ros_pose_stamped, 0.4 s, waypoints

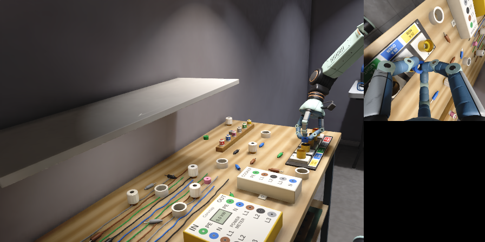R 348 56 90, 8 64 -77, 90 28 32, 13, tips 0 -20 146, 2 1 139, -19 10 146. Base. Camera 114 1143 514, 58 -76 -30, -81 -58 -9
pose: {position: {x: 0.3482, y: 0.0559, z: 0.0899}, orientation: {x: -0.516, y: -0.786, z: -0.306, w: 0.153}}
gripper: {position: 0.0132}
thumb: {thumb_x: 0.0000, thumb_y: -0.0199, thumb_z: 0.1458}
index: {index_x: 0.0025, index_y: 0.0010, index_z: 0.1386}
middle: {middle_x: -0.0186, middle_y: 0.0103, middle_z: 0.1461}
base: {forward: 0.0000, left: 0.0000, turn_left: 0.000}

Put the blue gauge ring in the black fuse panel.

pose: {position: {x: 0.3446, y: 0.0545, z: 0.0841}, orientation: {x: -0.513, y: -0.786, z: -0.306, w: 0.155}}
gripper: {position: 0.0000}
thumb: {thumb_x: 0.0010, thumb_y: -0.0071, thumb_z: 0.1400}
index: {index_x: 0.0021, index_y: 0.0011, index_z: 0.1379}
middle: {middle_x: -0.0080, middle_y: -0.0045, middle_z: 0.1387}
base: {forward: 0.0001, left: -0.0001, turn_left: 0.000}
